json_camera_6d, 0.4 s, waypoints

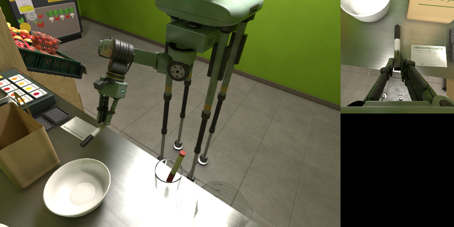R -236 21 730, -29 94 20, -88 -34 33, 15. Camera 580, 7 -76 -65
{"arm": {"position": [-0.236, 0.021, 0.730], "rotation": [-0.376, 0.085, -0.923, -0.880, -0.344, 0.327], "gripper": 0.015}}

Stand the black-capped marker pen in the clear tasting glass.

{"arm": {"position": [-0.207, -0.014, 0.668], "rotation": [-0.734, 0.156, -0.661, -0.666, -0.351, 0.658], "gripper": 0.000}}
